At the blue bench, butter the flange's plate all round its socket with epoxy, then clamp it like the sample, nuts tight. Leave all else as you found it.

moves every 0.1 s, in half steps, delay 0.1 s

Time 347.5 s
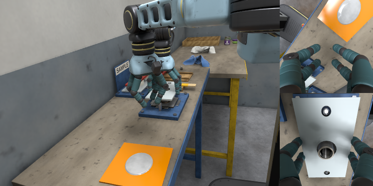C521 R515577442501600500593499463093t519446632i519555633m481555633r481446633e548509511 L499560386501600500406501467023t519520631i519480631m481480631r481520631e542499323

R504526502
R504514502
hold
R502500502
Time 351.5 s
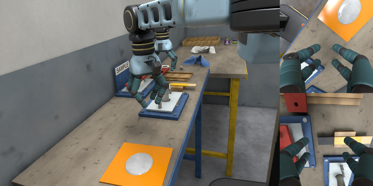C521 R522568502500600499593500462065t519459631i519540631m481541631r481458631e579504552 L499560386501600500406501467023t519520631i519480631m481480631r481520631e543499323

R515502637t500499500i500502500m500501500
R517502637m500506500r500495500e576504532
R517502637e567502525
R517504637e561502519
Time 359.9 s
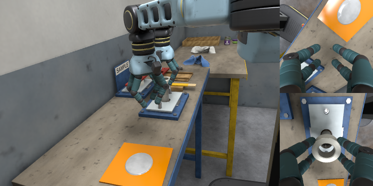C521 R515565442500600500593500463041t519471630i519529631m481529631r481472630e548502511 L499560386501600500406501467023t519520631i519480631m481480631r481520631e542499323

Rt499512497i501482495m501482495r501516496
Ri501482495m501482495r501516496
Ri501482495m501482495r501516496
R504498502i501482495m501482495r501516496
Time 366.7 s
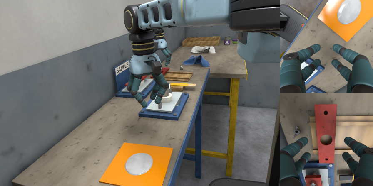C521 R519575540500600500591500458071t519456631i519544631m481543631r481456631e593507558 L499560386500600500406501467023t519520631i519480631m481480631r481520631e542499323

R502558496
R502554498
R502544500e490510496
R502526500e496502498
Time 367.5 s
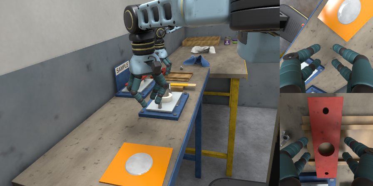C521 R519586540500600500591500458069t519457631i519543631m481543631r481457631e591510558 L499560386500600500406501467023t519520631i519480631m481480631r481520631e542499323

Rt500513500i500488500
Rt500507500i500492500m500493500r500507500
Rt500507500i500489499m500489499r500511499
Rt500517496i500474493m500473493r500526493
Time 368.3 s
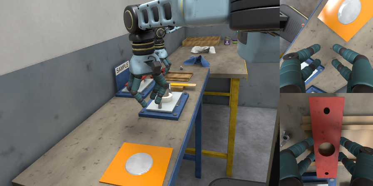C521 R519586540500600500591500458045t519470630i519531631m481531631r481470631e591510558 L499560387500600500406501467023t519520631i519480631m481480631r481520631e542499323

Rt499523493i500464486m500463486r500535486
Rt500522493i500465487m500464486r500534487
Rm500465486r500533487
Rt500521494i500466488m500465487r500533488
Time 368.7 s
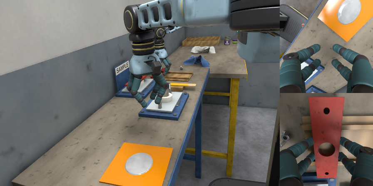C521 R519586540500600500591500458045t519470630i519531631m481531631r481470631e591510558 L499560387500600500406501467023t519520631i519480631m481480631r481520631e542499323

hold
hold
hold
hold
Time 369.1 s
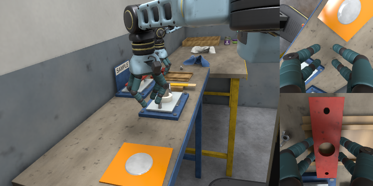C521 R519586540500600500591500458045t519470630i519531631m481531631r481470631e591510558 L499560387500600500406501467023t519520631i519480631m481480631r481520631e542499323

R500498498
hold
hold
Ri500467488m500466487r500532488
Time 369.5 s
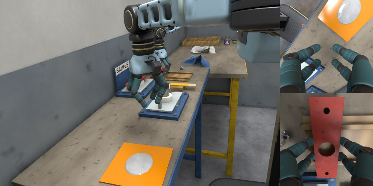C521 R519586540500600500591500458045t519470630i519531631m481531631r481470631e591510558 L499560387500600500406501467023t519520631i519480631m481480631r481520631e542499323

hold
hold
R504478498
R504456494
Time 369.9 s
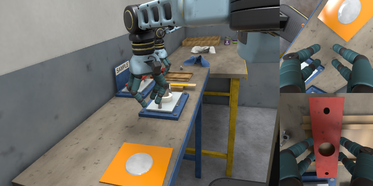C521 R519586540500600500591500458045t519470630i519531631m481531631r481470631e591510558 L499560387500600500406501467023t519520631i519480631m481480631r481520631e542499323

R501424480
R500402458 L504498498
R501404426
R499416400500498500500
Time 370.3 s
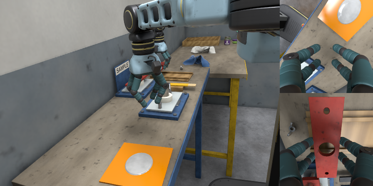C521 R519572534500600500591500458045t519470630i519532631m481531631r481470631e591506558 L499559387500600500406501467023t519520631i519480631m481480631r481520631e543499323

R498438382e455474480
R496452374e443478473
R498468368498498500500e434480465
R498476366e430486459
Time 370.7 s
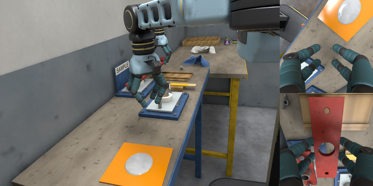C521 R518564513500600501591500459045t519470630i519532631m481531631r481470631e583502554 L499560387501600500406501467023t519520631i519480631m481480631r481520631e542499323

R500484366498498500500e428488453
R500490366e423488444
R500494366500496500500
R500496366
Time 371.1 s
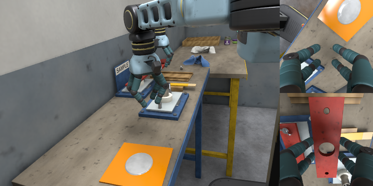C521 R517562490500600501592500460045t519470630i519532631m481531631r481470631e570500545 L499560386501600500406501467023t519520631i519480631m481480631r481520631e542499323

R500496366
R500498366498498500500
R500500366
R500502368498498500500
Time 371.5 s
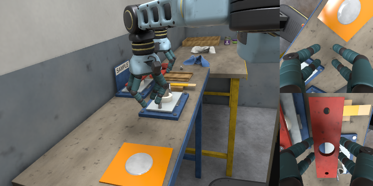C521 R516563467500600501592500461045t519470630i519532631m481531631r481470631e557500531 L499560386501600500406501467023t519520631i519480631m481480631r481520631e543499323

R498506372
R498510382498498502500
R500516406498498502500
R501518436
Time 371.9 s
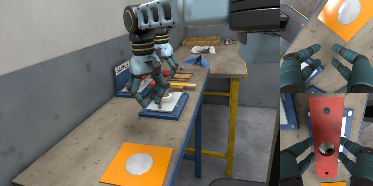C521 R516565446500600501593500462045t519470630i519532631m481531631r481470631e549501514 L499560386501600500406501467023t519520631i519480631m481480631r481520631e542499323

R502512466
hold
hold
R502496502
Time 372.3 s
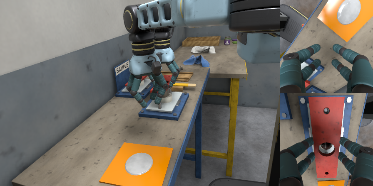C521 R515567441500600500593500463045t519470630i519532631m481531631r481470631e548503510 L499560386501600500406501467023t519520631i519480631m481480631r481520631e542499323

hold
R502496502
hold
R504496504
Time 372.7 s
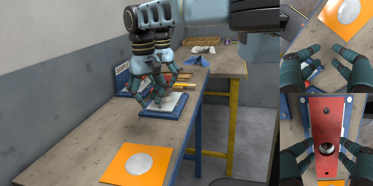C521 R515567441500600500593500463045t519470630i519532631m481531631r481470631e548503510 L499560386501600500406501467023t519520631i519480631m481480631r481520631e542499323

hold
R504496504
hold
hold
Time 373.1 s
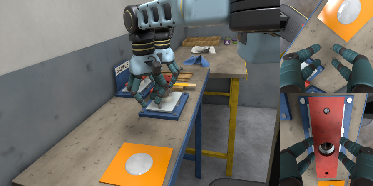C521 R516568442500600500593500463045t519470630i519532631m481531631r481470631e548503511 L499560386501600500406501467023t519520631i519480631m481480631r481520631e542499323

hold
R500500502
R500504502500498498500
R500506502
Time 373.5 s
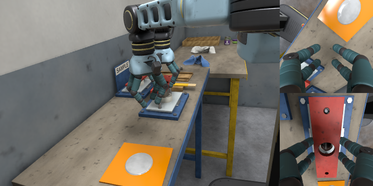C521 R515568442500600500593500463045t519470630i519532631m481531631r481470631e548503511 L499560386501600500406501467023t519520631i519480631m481480631r481520631e542499323

R502506502
R502506502
R504506502
hold
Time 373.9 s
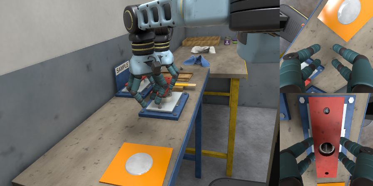C521 R515570442501600500593499464045t519470630i519532631m481531631r481470631e548504510 L499560386501600500406501467023t519520631i519480631m481480631r481520631e542499323

hold
hold
R504500502498502500500
R504504502
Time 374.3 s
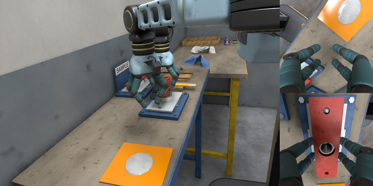C521 R515571442501600500593499463045t519470630i519532631m481531631r481470631e547504511 L499560386501600500406501467023t519520631i519480631m481480631r481520631e542499323

R504508502
R504506502
R504506502500500502500
R504506502
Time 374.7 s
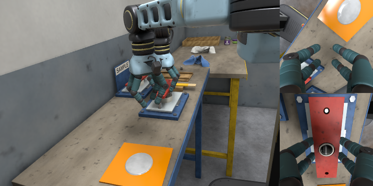C521 R515573442501600499593499463045t519470630i519532631m481531631r481470631e548506511 L499560386501600500406501467023t519520631i519480631m481480631r481520631e542499323

hold
hold
hold
R502506500
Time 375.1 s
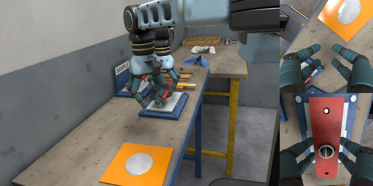C521 R516574442500600499593499463045t519470630i519532631m481531631r481470631e548506511 L499560386501600500406501467023t519520631i519480631m481480631r481520631e542499323

R502518500500498498500
R502526500
R502522502
R504512502
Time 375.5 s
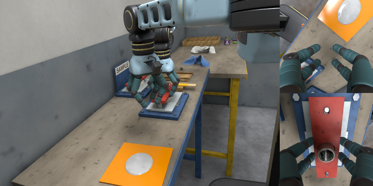C521 R515578442501600499593498464045t519470630i519532631m481531631r481470631e547508510 L499560386501600500406501467023t519520631i519480631m481480631r481520631e542499323

hold
R504498502
hold
hold
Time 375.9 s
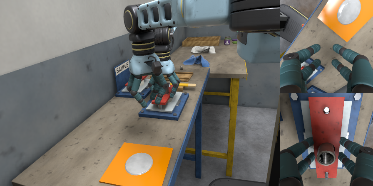C521 R516579442501600499593499464045t519470630i519532631m481531631r481470631e547508510 L499560386500600500406501467023t519520631i519480631m481480631r481520631e542499323

R502502502t500511498i500482496m500481496r500517496
Rt500499500i500499500m500499500r500499500
Rt500498500i500502500m500502500r500498500
Rt500496500i500504500m500504500r500496500
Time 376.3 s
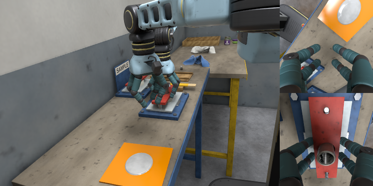C521 R516579442501600499593499464049t519468630i519533631m481533631r481468631e547508510 L499560386500600500406501467023t519520631i519480631m481480631r481520631e542499323

Rt500491500i500509500m500509500r500491500
Rt500490500i500510500m500509500r500490500
Rt500494500i500506500m500506500r500493500
Ri500502500m500502500r500497500
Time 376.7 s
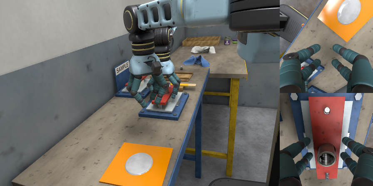C521 R515579442501600500593498464067t519459630i519542631m481541631r481459631e547509510 L499560386501600500406501467023t519520631i519480631m481480631r481520631e542499323

hold
hold
R502476502t500500501
R502454504
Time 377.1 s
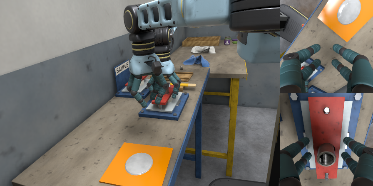C521 R516579442501600500593498464067t519459630i519542631m481541631r481459631e547509510 L499560386501600500406501467023t519520631i519480631m481480631r481520631e542499323

R499434522500504500500
R496432544500506500500t500506500i500494500m500494500r500506500
R492442580500510502500t500512500i500488500m500488500r500512500
R487458611500514502500i500488500m500488500r500512500
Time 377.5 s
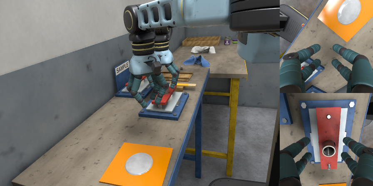C521 R515567448501600499592499461057t519464631i519538631m481537631r481463631e549503516 L499560386501600501406501467023t519520631i519480631m481480631r481520631e542499323

R486472631502518502500t500512500i500488500m500488500r500512500e544478590
R487482639502520500500t500512500i500488500m500488500r500512500
R485488639502520500500t500505500i500494500m500495500r500505500
R485492639502520500500t500508498i500487497m500487497r500512497
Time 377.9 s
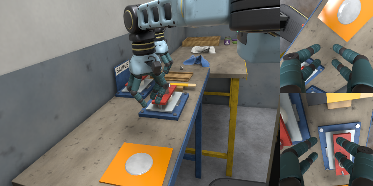C521 R512563471500600499587500451031t519477631i519524631m481524631r481476631e558500532 L499560386501600500406501467023t519520631i519480631m481480631r481520631e543499323

R483494639504520502500t500504500i500495500m500495500r500504500
R485496639504518502500t500509497i500488496m500488496r500512496
R485498639504518502500t500517493i500476489m500476489r500524490
R485500639502520502500t500503499i500496499m500496499r500504499
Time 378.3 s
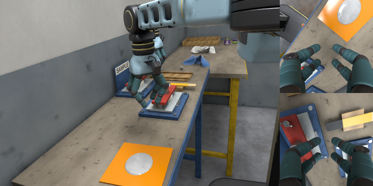C521 R509563495499600501581501441008t519487628i519512628m481512628r481488628e568501544 L499560386501600500406501467023t519520631i519480631m481480631r481520631e543499323

R485502641502520502500t500494502i500507503m500507503r500493503
R485504639502520502500t500490504
R485506639504518502500
R484510637504520502500r500496502e527506519
